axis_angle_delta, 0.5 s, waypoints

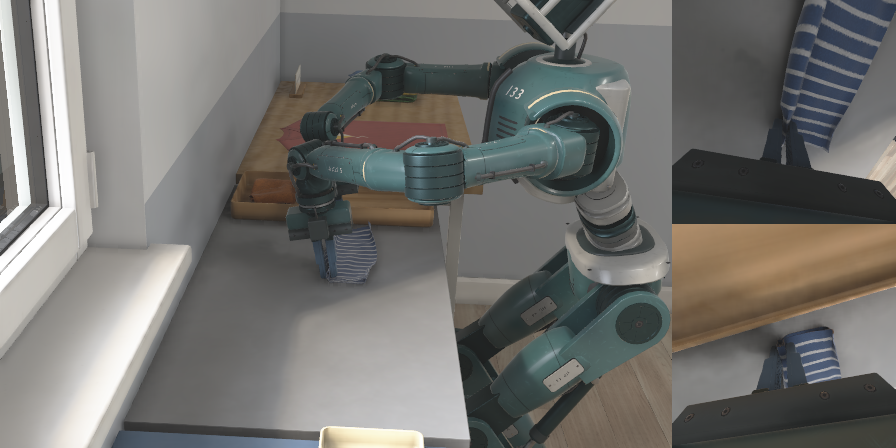R 441 9 775, -19 0 -98, -98 1 19, 9. L 444 218 774, -18 0 -98, -98 0 18, 7. Base. Camera 358 1727 1461, 5 -93 -37, -100 -6 3

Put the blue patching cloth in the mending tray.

right position: -0.8 0.0 1.2; rotation: -0.04 0.99 0.10 3.8; gripper: 0.0
left position: -0.9 0.1 1.2; rotation: -0.06 0.99 0.15 3.5; gripper: 0.0
base: 0.0 0.0 0.0
